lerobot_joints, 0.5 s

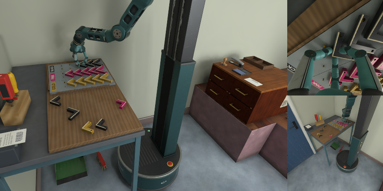R joints 43 26 62 -15 -51 -156, 435 -363 906, 0 0 -100, -48 88 0, 21, tips 0 -18 152, 18 10 151, -16 9 152. Torso joints 838. Base. Camera 559 945 1487, -37 -75 -55, -91 40 6
{"j1.pos": 43.1, "j2.pos": 25.8, "j3.pos": 62.2, "j4.pos": -15.2, "j5.pos": -50.5, "j6.pos": -156.0, "grip.pos": 15, "thumb_x.pos": 0.0, "thumb_y.pos": -18.1, "thumb_z.pos": 152.2, "index_x.pos": 17.6, "index_y.pos": 10.1, "index_z.pos": 151.0, "middle_x.pos": -16.2, "middle_y.pos": 9.4, "middle_z.pos": 152.2, "t1.pos": 838.4, "forward.pos": 0.0, "left.pos": 0.0, "turn_left.pos": 0.0}

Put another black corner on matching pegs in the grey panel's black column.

{"j1.pos": 43.3, "j2.pos": 25.2, "j3.pos": 66.3, "j4.pos": -14.4, "j5.pos": -53.8, "j6.pos": -157.2, "grip.pos": 24, "thumb_x.pos": 0.0, "thumb_y.pos": -23.1, "thumb_z.pos": 152.2, "index_x.pos": 27.4, "index_y.pos": 16.2, "index_z.pos": 153.1, "middle_x.pos": -20.4, "middle_y.pos": 11.5, "middle_z.pos": 152.2, "t1.pos": 838.3, "forward.pos": 0.0, "left.pos": 0.0, "turn_left.pos": 0.0}
